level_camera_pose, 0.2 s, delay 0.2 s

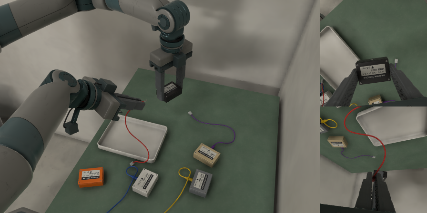R -64 556 572, 58 64 51, -66 0 75, 8. L 30 610 688, -1 100 0, 76 0 65, 70. Camera 758, 0 70 71, 100 0 0
R484639393558564551434500575008 L508653422499600500576500565070

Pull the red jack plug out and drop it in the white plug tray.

R484675393558564551434500575000 L510678442500600501600500507060
